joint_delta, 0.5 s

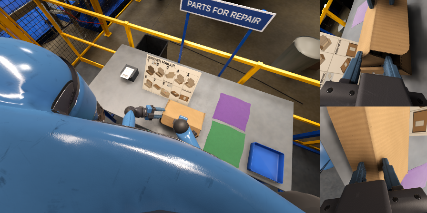R joints -49 -12 109 -17 -82 -41, 349 -3 158, 39 0 -92, 92 0 39, 37. L joints 28 -19 90 67 -78 -161, 368 140 132, 49 -76 -43, -67 -1 -74, 47. Torso joints 840. Base. Camera 83 25 962, 36 17 -92, 42 -91 0

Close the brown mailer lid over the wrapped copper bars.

R501501498500502500499 L499501499501501501499 B500500500
